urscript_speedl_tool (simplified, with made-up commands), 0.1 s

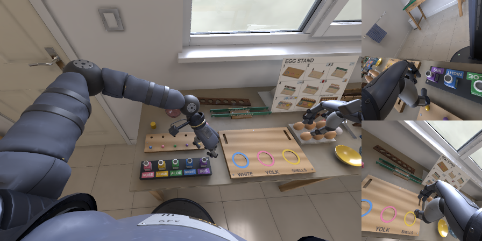R 436 361 252, 0 100 0, 16 0 99, 29, tips 15 25 124, 23 69 125, 6 69 125, -10 40 66, -22 39 59. L 97 527 239, 0 100 -1, -75 0 66, 20, tips 17 -22 107, 17 -70 108, 6 -44 74, -10 -41 66, -21 -39 59. Base. Head 9 53. Camera 1395, 0 79 61, 100 0 0

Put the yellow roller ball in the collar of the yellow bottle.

right: speedl(in_tool([0.000, 0.000, 0.000, 0.00, 0.00, 0.00]), a=5)
right: rq_move(178)
right: set_thumb([0.000, 0.000, 0.000])
right: set_index([0.000, 0.000, 0.000])
right: set_middle([0.000, 0.000, 0.000])
right: set_ring([0.000, 0.000, 0.000])
right: set_little([0.000, 0.000, 0.000])
left: speedl(in_tool([-0.116, 0.119, 0.085, 0.00, 0.00, 0.00]), a=5)
left: rq_move(216)
left: set_thumb([0.000, 0.000, 0.000])
left: set_index([0.000, 0.000, 0.000])
left: set_middle([0.000, 0.000, 0.000])
left: set_ring([0.000, 0.000, 0.000])
left: set_little([0.000, 0.000, 0.000])
set_base([0.000, 0.000, 0.00])
set_head([0.00, 0.00])
